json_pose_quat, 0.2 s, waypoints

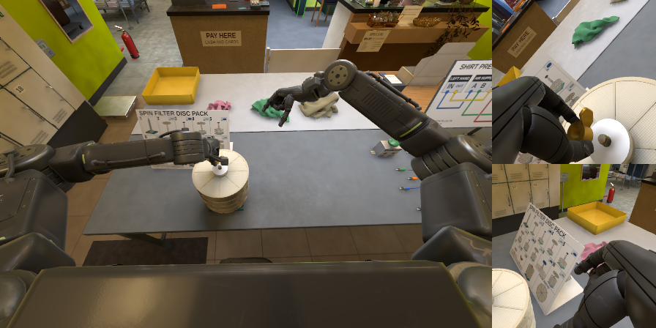R 548 -94 390, -31 49 -82, 84 54 0, 50, tips 12 -3 104, 13 82 106, 5 37 62, -8 34 55, -18 33 50. L 454 96 283, 0 0 -100, -99 15 0, 10, tips 13 -23 105, 13 -52 105, 5 -38 53, -9 -35 47, -18 -35 43. Base. Head -1 56. Camera 126 -2 742, 56 -1 -83, -2 -100 0
{"right": {"position": [0.548, -0.094, 0.390], "rotation": [0.265, -0.459, -0.835, -0.146], "gripper": 0.050, "thumb": [0.012, -0.003, 0.104], "index": [0.013, 0.082, 0.106], "middle": [0.005, 0.037, 0.062], "ring": [-0.008, 0.034, 0.055], "little": [-0.018, 0.033, 0.050]}, "left": {"position": [0.454, 0.096, 0.283], "rotation": [0.000, 0.653, -0.758, 0.002], "gripper": 0.010, "thumb": [0.013, -0.023, 0.105], "index": [0.013, -0.052, 0.105], "middle": [0.005, -0.038, 0.053], "ring": [-0.009, -0.035, 0.047], "little": [-0.018, -0.035, 0.043]}, "base": [0.000, 0.000, 0.000], "head": [-0.015, 0.977]}

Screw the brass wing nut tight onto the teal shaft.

{"right": {"rotation": [0.265, -0.459, -0.835, -0.145], "gripper": 0.051, "thumb": [0.012, -0.003, 0.105], "index": [0.013, 0.081, 0.106], "little": [-0.017, 0.033, 0.050]}, "left": {"position": [0.447, 0.084, 0.271], "rotation": [0.003, 0.655, -0.755, 0.000], "gripper": 0.000, "thumb": [0.015, -0.038, 0.101], "index": [0.016, -0.038, 0.100], "ring": [-0.009, -0.036, 0.047]}, "head": [-0.016, 0.976]}
